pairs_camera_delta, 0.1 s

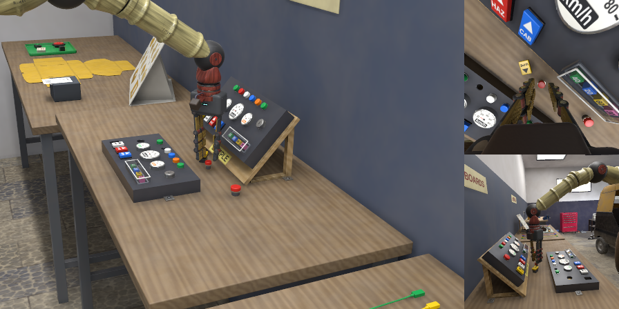R -68 -6 1681, -2 92 38, 93 16 -33, 31. Camera 1545, 2 -92 -38

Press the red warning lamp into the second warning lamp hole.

position x=-1 y=+10 z=+5 rotation rx=+0.0 ry=-0.5 rz=-0.1 grip=-16
